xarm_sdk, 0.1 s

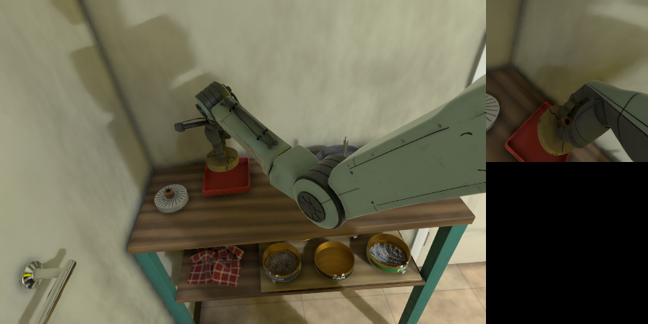R 763 -213 115, 0 0 -100, 72 -69 0, 20, tips 19 36 148, 31 74 150, 7 75 150, -13 52 68. Base. Camera 190 276 647, 55 -56 -62, -78 -61 -14
arm.set_servo_cartesian([763.4, -212.6, 114.9, 179.8, -0.2, 46.4])
arm.set_gripper_position(146)
arm.move_thumb(19.4, 35.5, 148.4)
arm.move_index(30.7, 73.7, 150.4)
arm.move_middle(7.3, 75.0, 149.9)
arm.move_ring(-13.4, 52.1, 67.5)
base.move(0.0, 0.0, 0.0)

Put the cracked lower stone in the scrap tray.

arm.set_servo_cartesian([763.1, -211.8, 106.8, 179.8, -0.2, 46.3])
arm.set_gripper_position(38)
arm.move_thumb(21.6, 58.9, 140.6)
arm.move_index(28.6, 60.7, 146.1)
arm.move_middle(7.6, 63.4, 144.8)
arm.move_ring(-13.4, 52.2, 67.5)
base.move(0.1, 0.0, 0.0)
